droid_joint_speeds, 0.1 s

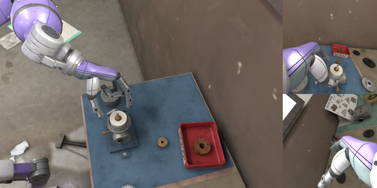R joints 89 107 -28 141 -116 66 -18, 467 -353 270, 88 37 -29, 26 -90 -36, 96, tips 15 -12 123, 21 106 124, 4 106 125, -13 107 122. L joints 116 51 -78 134 49 -63 113, 490 9 111, 9 -68 -73, -99 -13 0, 39, tips 14 -10 124, 15 -83 125, 6 -44 72, -10 -40 64. Torso joints 321. Camera 470 -280 611, 16 52 -84, 96 -28 1

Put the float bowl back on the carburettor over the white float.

[-0.01, -0.02, 0.02, 0.01, 0.00, 0.02, 0.00, 0.00, 0.000, 0.000, 0.000, 0.000, 0.000, 0.000, 0.000, 0.000, 0.000, 0.000, 0.000, 0.000, -0.22, 0.71, 0.11, 0.22, 0.03, 0.34, -0.20, 0.55, -0.001, 0.047, 0.000, 0.000, -0.058, 0.000, 0.000, 0.000, 0.000, 0.000, 0.000, 0.000, 0.000]
